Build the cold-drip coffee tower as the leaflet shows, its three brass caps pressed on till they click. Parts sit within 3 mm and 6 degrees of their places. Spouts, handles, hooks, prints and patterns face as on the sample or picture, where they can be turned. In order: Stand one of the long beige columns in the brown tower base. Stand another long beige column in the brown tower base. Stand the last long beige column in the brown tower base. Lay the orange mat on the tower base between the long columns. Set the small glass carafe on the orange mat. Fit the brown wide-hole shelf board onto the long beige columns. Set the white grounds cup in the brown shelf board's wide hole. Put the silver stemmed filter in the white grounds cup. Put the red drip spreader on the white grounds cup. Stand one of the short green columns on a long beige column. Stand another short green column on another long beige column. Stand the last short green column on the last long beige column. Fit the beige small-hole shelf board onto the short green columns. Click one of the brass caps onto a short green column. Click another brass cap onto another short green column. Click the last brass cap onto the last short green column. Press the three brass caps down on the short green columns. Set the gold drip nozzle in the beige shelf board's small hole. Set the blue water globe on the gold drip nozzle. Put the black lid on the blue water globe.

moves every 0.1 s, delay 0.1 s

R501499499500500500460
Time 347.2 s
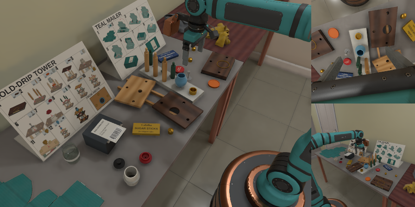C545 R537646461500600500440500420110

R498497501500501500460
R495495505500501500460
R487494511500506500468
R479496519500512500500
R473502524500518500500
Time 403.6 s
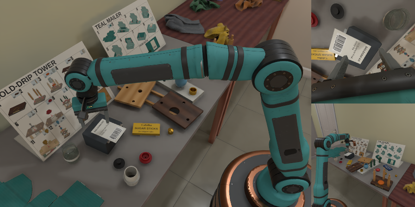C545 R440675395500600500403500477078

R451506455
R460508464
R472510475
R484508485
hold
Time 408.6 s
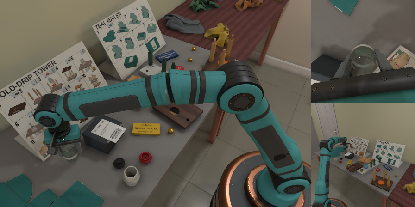C545 R419693377500600500403500477057

hold
R502492501
R503484502
R506470504
R511458508
R519448516
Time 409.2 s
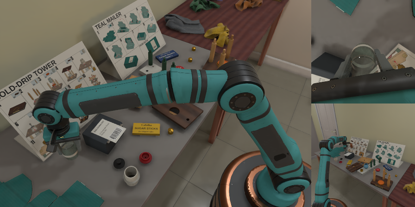C545 R419688378500600500403500477057

R528444524
R537446531
R543451535
R547457539
R550462542
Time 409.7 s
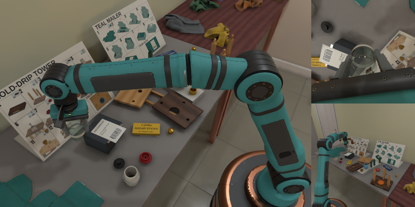C545 R430670386500600499403500477057

R552467544500499500500
R553471545500498500500
R554475546
R555478547501498500500
R556481548501498499500
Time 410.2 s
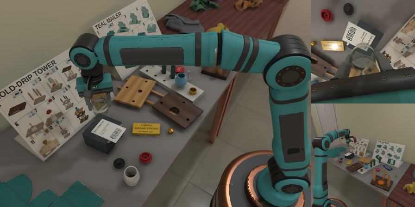C545 R452656406499600499403499476057

R556483548
R556485548500498500500
R557487548500498500500
R557488548500498500500
R557490548501498500500
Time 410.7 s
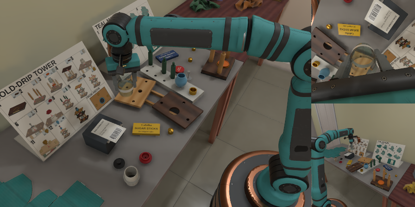C545 R475650425500600499404499473057

R557491549501498500500
R557492549
R557492549500498499500
R557493549500498499500
R557494549
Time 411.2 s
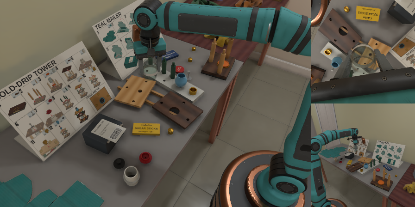C545 R497647444500600499404499471057

R557495549501498500500
R557495548501498500500
R557496548501498500500
R557496548501498500500
R557497549
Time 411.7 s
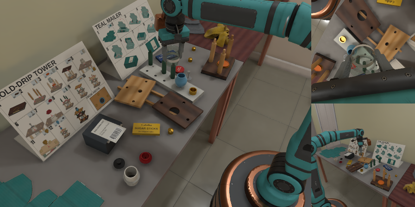C545 R520646463499600499405499468057

R557497549501498499500
R557498548500498499500
R557498548500498499500
R557498548500498500500
R557498548501498500500
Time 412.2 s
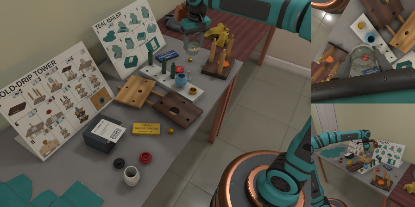C545 R541646481500600499406499466057

R558499548501498500500
R558499548501498499500
R558500547501498499500
R558503546501498499500
R558507545
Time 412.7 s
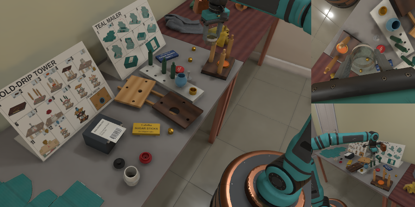C545 R564646500500600499407499463057

R554514541
R547523535500499500500
R538538527
R529551520
R521561513501499499500
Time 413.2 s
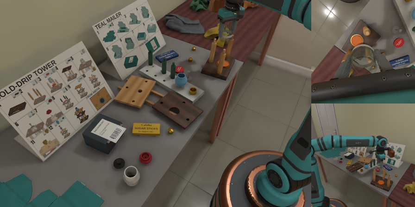C545 R586655516499600499408499462057

R514566508
R508564504
R504558501
R502544499
R501530499
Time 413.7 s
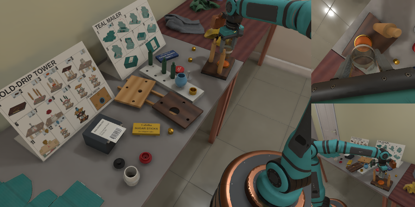C545 R591680519500600499408500461057

R500516499
R500507499
hold
hold
hold
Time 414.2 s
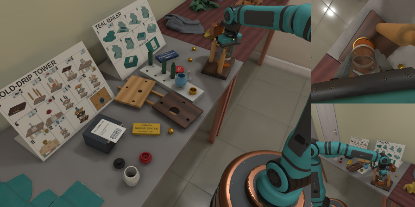C545 R591687519500600500408500461057

hold
hold
R499499498
R499499497
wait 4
R500500499
R500503499499500500500
R500504499
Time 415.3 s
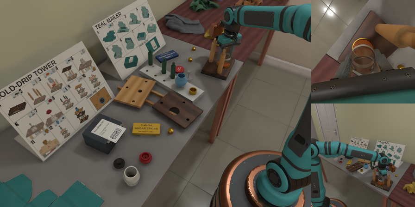C545 R591687519500600500408500461057

R500505499
R500505498
R500505498
hold
hold
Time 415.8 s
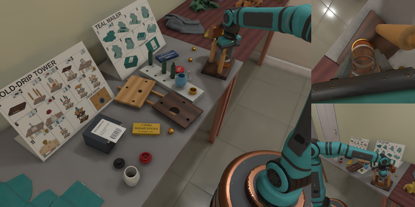C545 R590689519500600499408500461057

hold
R500500499500500500513
hold
hold
hold
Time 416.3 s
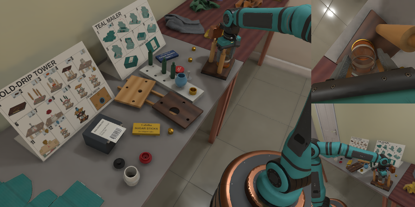C545 R590690519500600499408500461070

R501497499
R501492499
R501485499
R500475499
R500467499
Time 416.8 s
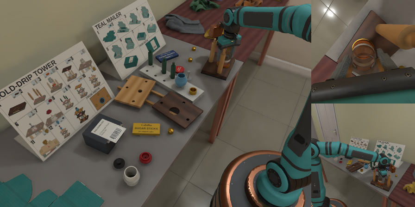C545 R591687519500600499408500461070

R499460499
R498456497500501500519
R491450492500503500500
R483447485500506500500
R472448475500510500500
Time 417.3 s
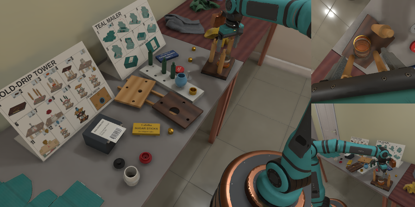C545 R588669517500600499407500463089

R465454464500515500500
R461465453500518500500
R461476444500520500500
R463489439500521500500
R465499435500521500500
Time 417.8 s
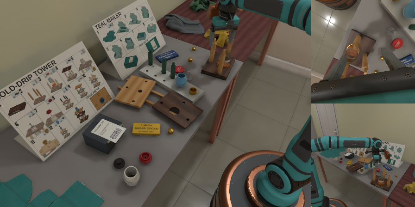C545 R573656500500600499401500487089

R467509434500521501500
R467514434500521501500
R468519435500522501500
R468522436500522500500
R468524437500521500500
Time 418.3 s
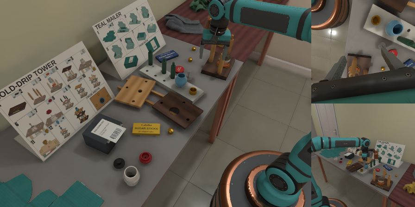C545 R559662474500600500401500517089

R468526438500521500500
R468527438499521501500
R467529439499521501500
R467530440499521501500
R467531441500521500500
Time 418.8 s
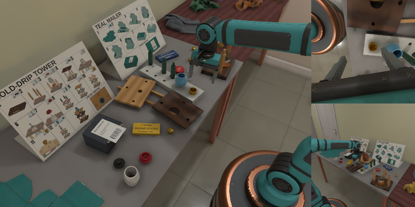C545 R546673450500600500411500545089

R467533442500521500500
R467534443500519501500
R470535448499515501500
R474533455499510501500
R481528467499506500500
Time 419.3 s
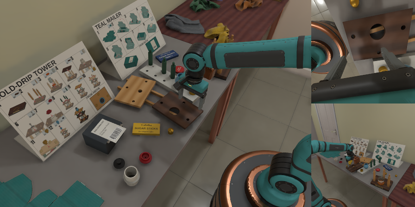C545 R533686428500600501424500565089

R488521479
R494513489
hold
hold
hold
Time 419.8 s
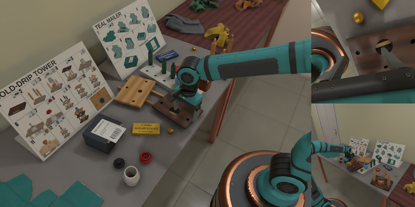C545 R530692423500600500426500567089

hold
R501499500
hold
R502499501
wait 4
R501503500
R501506500
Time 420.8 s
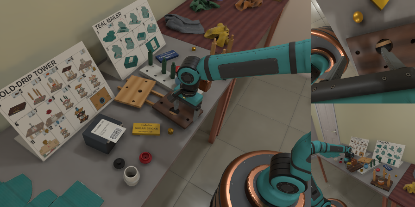C545 R530692423500600500426500567089

R501511500
R501514500
R501515499
R501514499
R500511499
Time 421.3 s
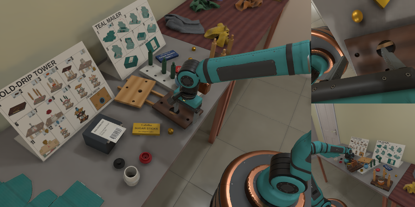C545 R530697423500600500426500567089

R500507500
hold
hold
hold
R501499500500500501460
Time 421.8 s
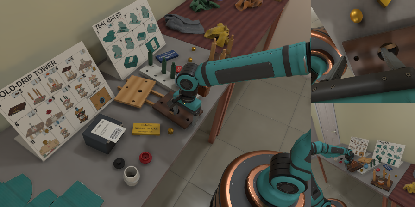C545 R530700423500600500426500567089

R501499500500500501460
R501499500500500501460
R501499499500500500490
R501499499500500500490
R501499499500500500490
hold
R501499500
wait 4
R501493500
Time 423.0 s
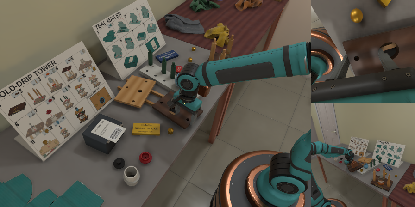C545 R530700423500600500426500567071

R501486500
R503471503501498500500
R505459508501496501500
R511448517501491501500
R516444525500486500500
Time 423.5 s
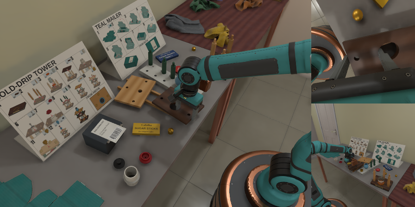C545 R531689425499600500423500564071

R521447533500480500500
R523453538501477500500
R526460541501476500500
R527465543501476500500
R528468545501476500500
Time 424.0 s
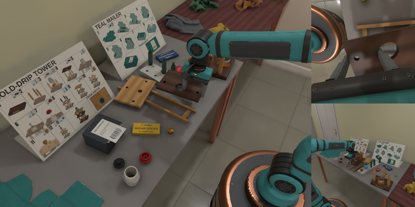C545 R539672438499600499409500541071

R529471547501475500500
R530473548501475500500
R530475548501475500500
R530476548501476500500
R530477548501476500500
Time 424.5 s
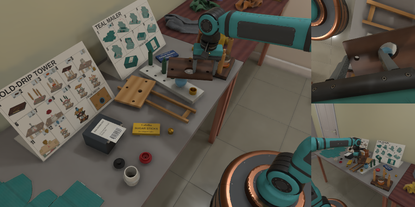C545 R551661457500600499400500507071

R531478549501475500500
R531479549501475501500
R531480550500475500500
R531481550500476500500
R531483550501476500500
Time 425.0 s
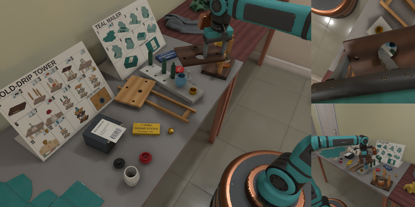C545 R564652479500600499405499470071

R532484550501475500500
R532486551501475500500
R532489551500475500500
R532492551500475500500
R532495551500475500500
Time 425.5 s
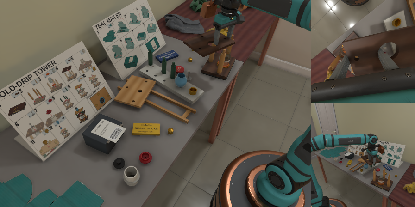C545 R577648500500600499421499439071

R532499551501476500500
R532503551501476500500
R533509553500477500500
R533516553500479500500
R530523548500484500500
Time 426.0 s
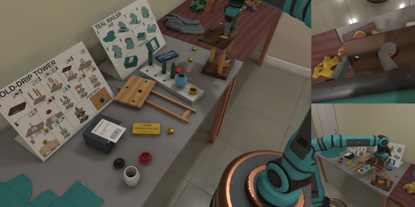C545 R589649519500600499443500418071

R526528540500489500500
R517525526
R510521514500497501500
R504512505
hold
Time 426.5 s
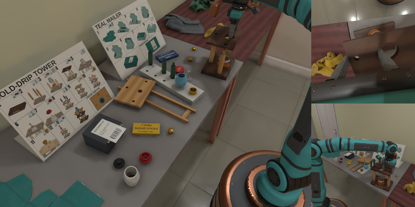C545 R597659532500600499454499411071

hold
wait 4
R499498498
R499498497
hold
hold
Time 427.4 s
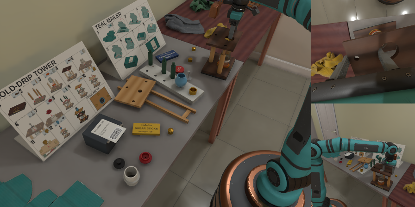C545 R597661532500600499454499411071

hold
hold
R500499498500499500500
R500501498
R500502499
R500503499
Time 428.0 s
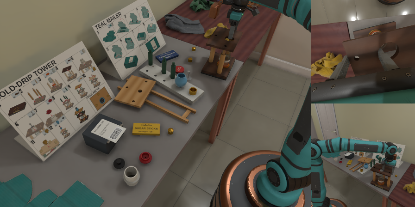C545 R597661532500600499455500411071

R500503499
R500503498
R500503498
R500503499
hold
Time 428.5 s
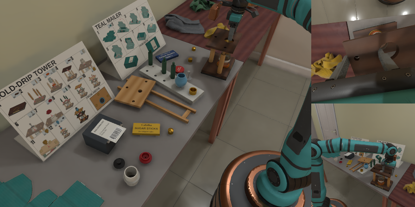C545 R597663532500600499455500411071

hold
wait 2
R500500498
R500503498
R500506498
R500508498
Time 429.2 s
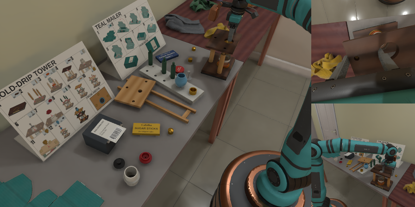C545 R597665532500600499455499411071

R500509498
R500508498
R500506499
R500504499
hold
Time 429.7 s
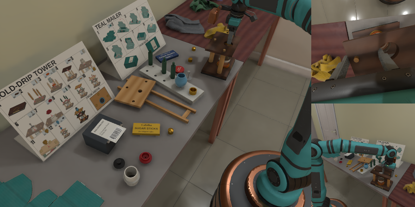C545 R597668532500600499455500411071

hold
hold
R501498498
hold
hold
R501498498500500500510
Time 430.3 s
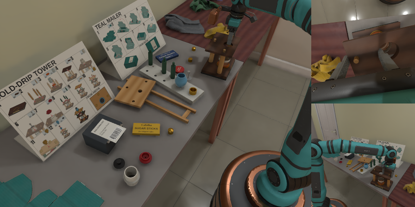C545 R597669532500600499455500411071

R501498499500500500509
hold
hold
R500498498
R500493498
R499486498
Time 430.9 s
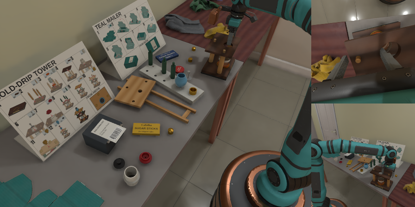C545 R597669532500600499455500411080

R497478494
R492473488500500500486
R484472474
R475475461
R468480448
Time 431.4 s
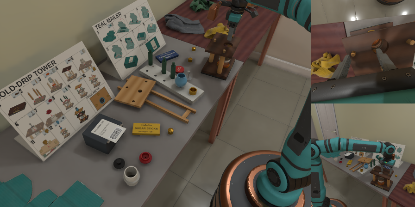C545 R593660526500600499455500411066

R463486441
R460490438
R459494437
R459496437
R459497436
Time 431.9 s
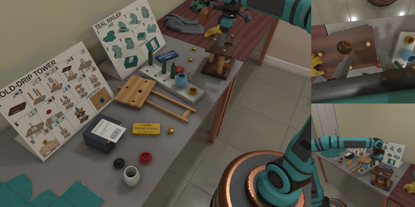C545 R579656504501600500455500411066

R459499436
R459501436
R459503436
R459505437
R459506437
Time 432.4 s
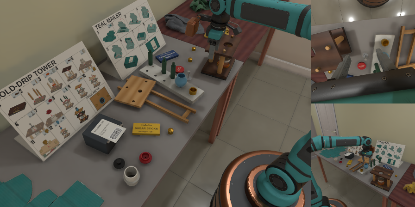C545 R560657477501600500455500411066

R459507437
R459508437
R460509437
R460510437
R459510437
